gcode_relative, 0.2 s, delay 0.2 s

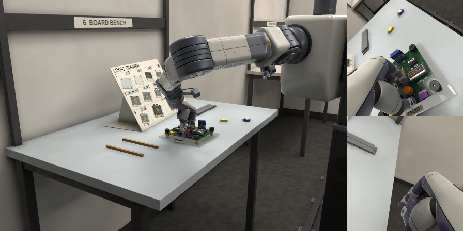R 470 -310 164, 0 0 -100, 100 0 0, 0, tips 21 44 80, 17 48 125, 6 44 74, -10 40 66, -23 39 60. L 378 322 44, -1 1 -100, -27 96 1, 16, tips 15 -25 125, 16 -68 126, 6 -44 71, -10 -41 62, -21 -39 58. Base. Camera -503 1125 433, 74 -62 -27, -64 -77 0

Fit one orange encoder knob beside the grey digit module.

T2 G91 G1 X0.0 Y0.0 Z4.8 A0.0 B0.0 C0.0 S15.4
